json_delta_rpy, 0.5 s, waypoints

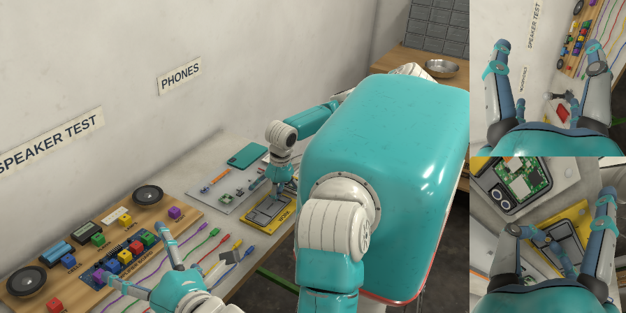R 328 -175 11, 1 0 -100, -15 99 0, 13, tips 0 -13 112, 87 0 116, 0 13 112, -87 0 116. L 231 467 349, 87 -38 -30, -48 -80 -38, 126, tips 0 73 123, 73 0 123, 0 -73 123, -73 0 123. Base. Camera -139 823 902, 43 -70 -56, -86 -52 -2

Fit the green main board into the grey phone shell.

{"right": {"position": {"x": -0.6, "y": 0.0, "z": 15.7}, "grip": 0.11, "thumb": {"thumb_x": 0.0, "thumb_y": 0.1, "thumb_z": 0.0}, "index": {"index_x": 9.3, "index_y": 0.0, "index_z": -7.1}, "middle": {"middle_x": 0.0, "middle_y": 0.8, "middle_z": -1.0}, "ring": {"ring_x": -9.3, "ring_y": 0.0, "ring_z": -7.1}}, "left": {"position": {"x": 0.1, "y": 0.0, "z": 0.0}}}
